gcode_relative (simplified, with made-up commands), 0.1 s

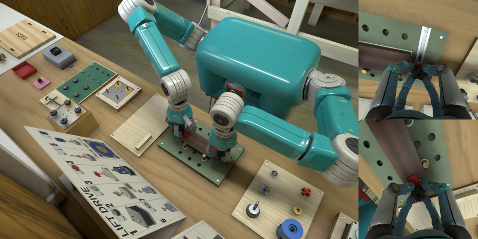R 420 -67 62, -1 -1 -100, 37 -93 0, 27, tips 0 -19 123, 20 0 123, 0 21 123, -17 0 123. L 422 97 62, 0 0 -100, -83 55 0, 22, tips 0 17 122, 20 0 123, 0 -18 123, -19 0 123. Base. Camera 768 258 735, -44 -42 -79, -61 79 -7

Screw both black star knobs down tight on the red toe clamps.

T1 G91 G1 X-0.1 Y-0.5 Z0.3 A0.0 B0.0 C-2.1 S9.0
T1 M100 (thumb) 0.0 2.6 -1.6
T1 M100 (index) -4.2 0.0 -3.1
T1 M100 (middle) 0.0 -3.7 -2.5
T1 M100 (ring) 4.0 0.0 -2.8
T2 G91 G1 X-0.5 Y0.2 Z-0.2 A0.0 B0.0 C-2.5 S5.5
T2 M100 (thumb) 0.0 -3.6 -2.5
T2 M100 (index) -4.0 0.0 -4.0
T2 M100 (middle) 0.0 4.1 -4.5
T2 M100 (ring) 4.1 0.0 -4.1
